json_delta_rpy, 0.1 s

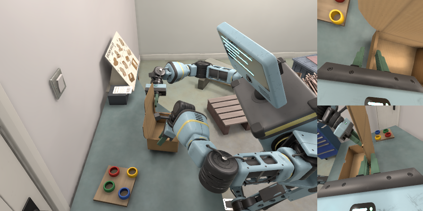R 598 -168 148, 10 95 -29, 99 -11 -3, 6. L 564 34 98, 47 -5 -88, -17 -98 -4, 31. Base. Camera 553 731 864, 2 -78 -63, -100 0 -2

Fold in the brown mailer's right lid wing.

{"right": {"grip": 0.04}, "left": {"position": {"x": 5.0, "y": 21.7, "z": 3.4}, "rotation": {"roll": 0.1, "pitch": 0.5, "yaw": 0.3}, "grip": 0.40}}
